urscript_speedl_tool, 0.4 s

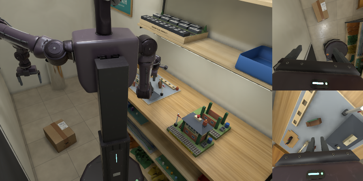R 195 842 1328, 8 97 22, -19 24 -95, 20. L -691 768 1090, 0 100 0, 95 0 31, 110. Base. Camera 941, 3 59 81, 100 -5 0

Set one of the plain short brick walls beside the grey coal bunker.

speedl(in_tool([-0.153, 0.003, 0.015, -0.20, -0.06, 0.68]), a=5) # right
rq_move(208) # right
speedl(in_tool([0.000, 0.000, 0.000, 0.00, 0.00, 0.00]), a=5) # left
rq_move(0) # left
set_base([0.000, 0.000, 0.000])
